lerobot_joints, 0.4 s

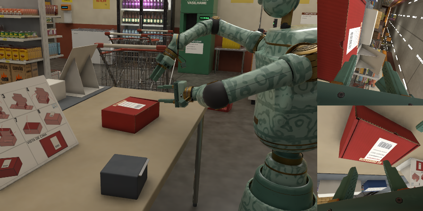R joints 125 44 -122 104 93 -53 61, 610 -193 206, 54 20 -82, -34 94 1, 50. L joints 81 12 -104 102 6 -87 36, 569 -73 159, 93 -35 -12, 11 -5 99, 50. Torso joints 284. Base. Camera 514 1219 502, 5 -95 -29, -100 -6 2
{"right_j1.pos": 124.8, "right_j2.pos": 43.7, "right_j3.pos": -121.5, "right_j4.pos": 103.7, "right_j5.pos": 93.0, "right_j6.pos": -52.7, "right_j7.pos": 61.0, "right_grip.pos": 46, "left_j1.pos": 80.8, "left_j2.pos": 12.4, "left_j3.pos": -103.5, "left_j4.pos": 102.5, "left_j5.pos": 6.4, "left_j6.pos": -86.7, "left_j7.pos": 35.9, "left_grip.pos": 46, "t1.pos": 284.2, "forward.pos": 0.0, "left.pos": 0.0, "turn_left.pos": 0.0}

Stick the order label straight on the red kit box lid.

{"done": true}
